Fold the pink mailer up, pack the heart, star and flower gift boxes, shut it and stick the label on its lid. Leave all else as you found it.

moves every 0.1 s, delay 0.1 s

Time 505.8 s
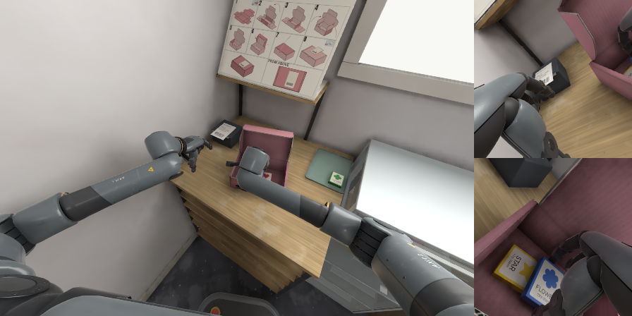C547 R521647365512599496529500596049t517502624i527589625m506544564r487542557e575600280 L463628371507598516460517410071t517513622i529395624m506456574r487460567e388585275

Rt500498500m500500506r500499505
Ri500501500m500500506r500499506
Rm500500505r500499505
Rm500500504
Rr500500502
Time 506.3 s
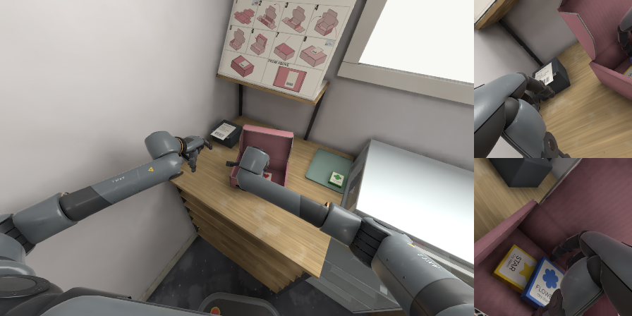C547 R521647365512599496529500596052t517500624i528593625m506544574r487540566e575600280 L463628371507598516460517410071t517513622i529395624m506456574r487460567e388585275

hold
R500495499501500500500m500500501
R500479497504500499500
R499465493507500498500
R497460487511500496500
R495462478513500496500
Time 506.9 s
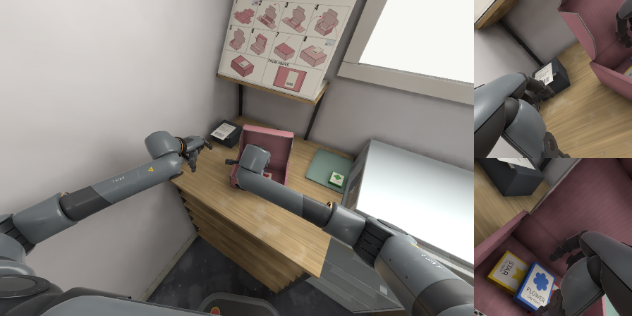C547 R521637363514599504529492595052t517500624i528593625m506544575r487541567e578600279 L463628371507598516460517410071t517513622i529395624m506456574r487460567e388585275

R492470465513500496500e512503491
R492480461510500497500e510504491
R495490476
hold
R500501500
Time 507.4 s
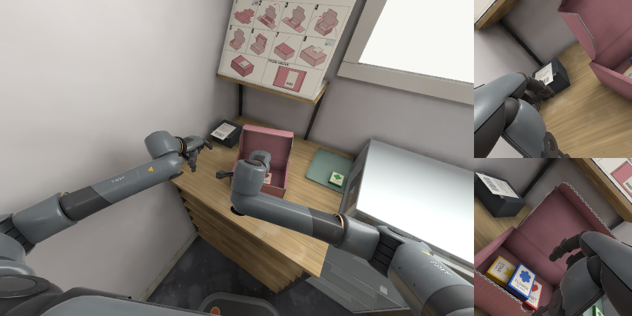C547 R518624350518596522528474593052t517500624i528593625m506544575r487541567e582601276 L463628371507598516460517410071t517513622i529395624m506456574r487460567e388585276

hold
hold
hold
hold
hold
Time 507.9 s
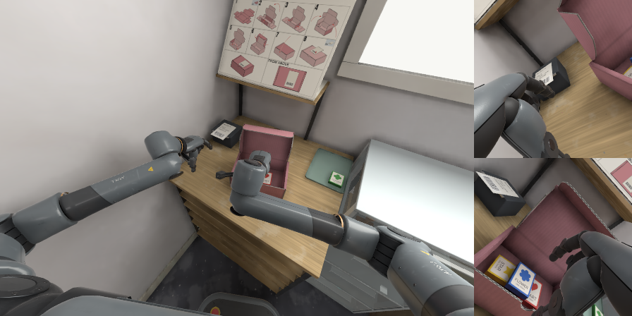C547 R518625350519596521528475593052t517500624i528593625m506544575r487541567e582601276 L463628371507598516460517410071t517513622i529395624m506456574r487460567e388585275

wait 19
R500483502500496505500t500501500i500498500 L515501510495502498500
R499467505500492511500t500507500i499492500 L531502521490504497500
R500459508499491512500t500511500i499488500 L537503526489505497500
R501456510499492510500t500511500i499488500e507488507 L537504524489505496500
R498452510499494507500t500510500i499488500e502485513 L533506520489507496500
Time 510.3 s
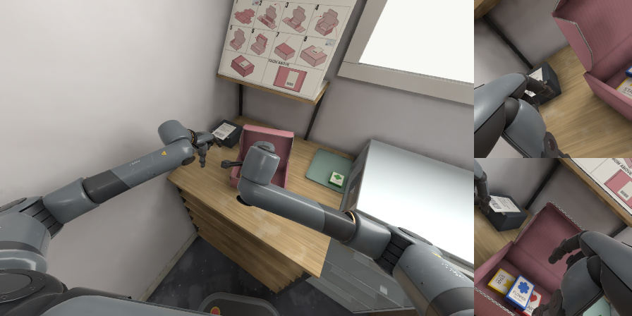C547 R517611352503598521521479595039t517508624i527583625m506544575r487541567e586598277 L476629378512599502455507411071t517513622i529395624m506456574r487460567e400585291

R497453511498495504500t500510500i499495500e495483518 L528508516490509496500
R497458518497496503500i500495500e490482522 L525512513491510496500
R499464528496498502500t500499500i500496500e488479524 L523515509492510495500
R500477538495499502500t500498500i500498500 L520515506493511495500
R500490545493499502500t500499500i500499500 L517514502494511496500
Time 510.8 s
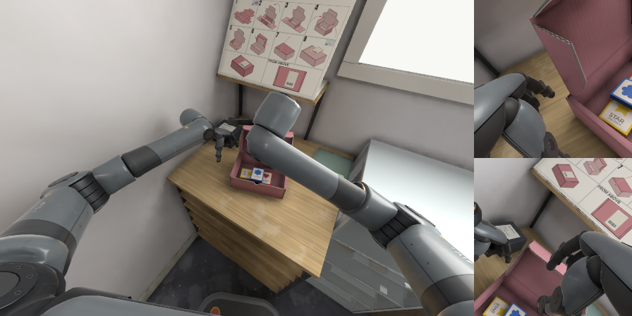C547 R516589363494599515515486598025t517517624i526573625m506544575r487541567e581587288 L491635385518596481440495420071t517513622i529395624m506456574r487460567e416585303

R501501546492500502500t501506499i500496499m500500499r500500499 L514513498495509497500
R502506545492500501500t500503500i500501500m500499500r500499500 L511511494496506497500
R503511540492500501500t500502500i500501500m500499500 L507506491498503498500
R504515532492500501500m500500501r500500501 L502503489
R503511518496500501500i500501500 L500501492
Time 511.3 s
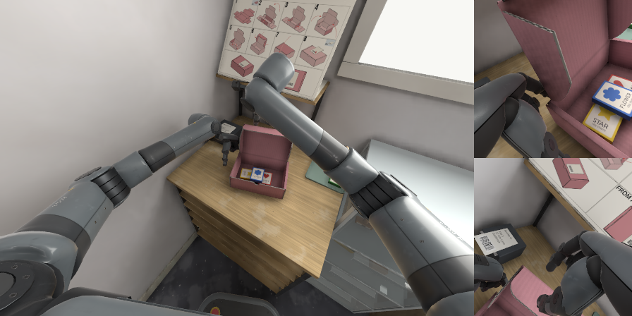C547 R517591386491600498515503599022t517520624i526573625m506543575r487540567e570577298 L497641382520594471430493429071t517513622i529395624m506456574r487460567e420586304

hold
R501501500501501500500
hold
hold
R500501500500500500500
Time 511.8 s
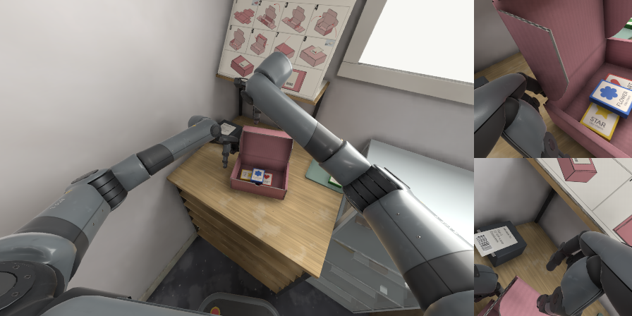C547 R517593389491599496515505599023t517519624i526573625m506544575r487540567e569577298 L497641381520594471430493429071t517513622i529395624m506456574r487460567e420586304

L500500501
L501500502
L501500501
hold
hold
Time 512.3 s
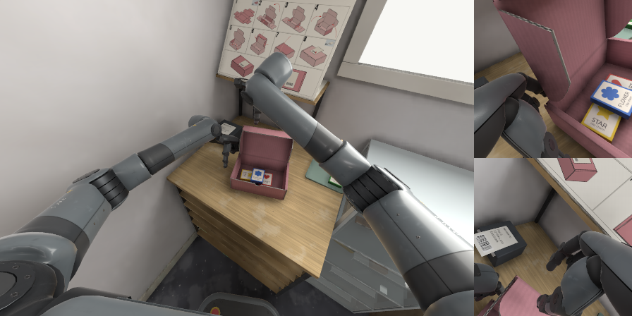C547 R517593389491599496515505599023t517519624i526573625m506544575r487540567e569577298 L497641381520594471430493429071t517513622i529395624m506456574r487460567e421586304

hold
hold
hold
hold
hold
hold
hold
L500500500
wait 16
R498509495500499500500
R497519489500498500500
R496522484
R495520480500499500500e509515490
